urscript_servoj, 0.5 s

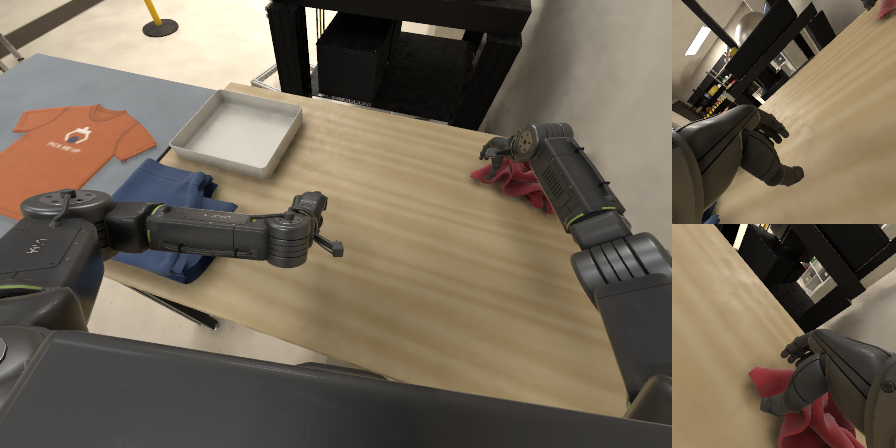R joints 53 30 -43 49 46 -50 7, 696 -314 48, 1 0 -100, 100 4 1, 60, tips 13 3 104, 18 75 106, 3 76 105, -11 76 102, -24 78 91. L joints 55 43 -93 126 1 -81 90, 457 95 71, 26 -1 -97, -97 4 -26, 44, tips 13 -11 104, 18 -67 105, 3 -68 105, -11 -68 102, -23 -69 92. Torso joints 745. Base. Head 8 58. Camera 122 9 601, 52 7 -85, 14 -99 0
servoj([0.9319, 0.5186, -0.7545, 0.8613, 0.8014, -0.8661, 0.1159]) # right
rq_move(64) # right
set_thumb([0.013, 0.003, 0.104]) # right
set_index([0.018, 0.075, 0.106]) # right
set_middle([0.003, 0.076, 0.105]) # right
set_ring([-0.011, 0.076, 0.102]) # right
set_little([-0.024, 0.078, 0.091]) # right
servoj([0.9634, 0.7544, -1.6187, 2.1977, 0.0224, -1.4069, 1.5756]) # left
rq_move(117) # left
set_thumb([0.013, -0.011, 0.104]) # left
set_index([0.018, -0.067, 0.105]) # left
set_middle([0.003, -0.068, 0.105]) # left
set_ring([-0.011, -0.068, 0.102]) # left
set_little([-0.023, -0.069, 0.092]) # left
set_torso([0.745])
set_base([0.000, 0.000, 0.0000])
set_head([0.1407, 1.0127])

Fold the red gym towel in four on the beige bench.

servoj([0.9196, 0.4932, -0.7563, 0.8110, 0.7972, -0.8177, 0.0993]) # right
set_index([0.018, 0.076, 0.106]) # right
set_ring([-0.010, 0.076, 0.102]) # right
set_little([-0.023, 0.078, 0.091]) # right
rq_move(116) # left
set_thumb([0.013, -0.011, 0.105]) # left
set_index([0.018, -0.068, 0.105]) # left
set_middle([0.003, -0.067, 0.105]) # left
set_head([0.1437, 1.0125])
